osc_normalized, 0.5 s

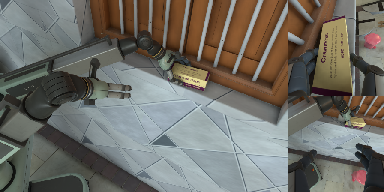R 532 -135 1417, 50 56 -66, 82 -54 16, 99, tips 0 -59 146, 12 58 146, -12 58 146. L 866 46 1263, 70 -22 -68, -58 -74 -34, 66, tips 0 43 145, 12 -44 147, -12 -38 146. Camera 504 -685 1947, 17 67 -72, 97 -23 1

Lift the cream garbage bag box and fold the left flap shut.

[-0.002, 0.002, 0.001, 0.000, 0.000, 0.000, -0.59, 0.000, 0.000, 0.000, 0.000, 0.000, 0.000, 0.000, 0.000, 0.000, -0.037, -0.003, 0.078, -0.033, 0.031, 0.072, 0.22, 0.000, -0.034, -0.004, 0.000, 0.032, -0.002, 0.000, 0.034, 0.001]
